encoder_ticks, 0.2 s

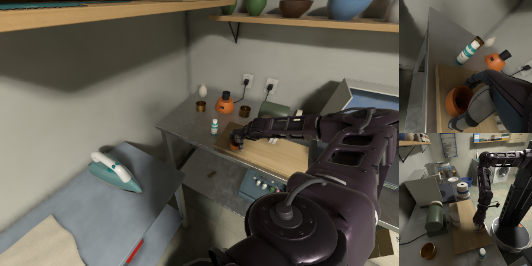R joints 58 98 -90 103 -128 29 -126, 371 -505 46, -1 0 -100, 93 -37 0, 66, tips 13 0 104, 20 79 105, 5 78 106, -9 34 55, -18 33 50. Torso joints 706. Base. Head -40 43. Camera 113 -57 573, 56 -47 -68, -64 -77 0
2710,3167,1019,3222,589,2378,613,66,13,0,104,20,79,105,5,78,106,-9,34,55,-18,33,50,706,0,0,2048,1592,2538

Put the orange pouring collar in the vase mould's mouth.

2710,3167,1019,3222,589,2378,613,49,13,6,104,20,68,105,5,67,106,-9,34,55,-17,33,49,706,0,0,2048,1592,2538
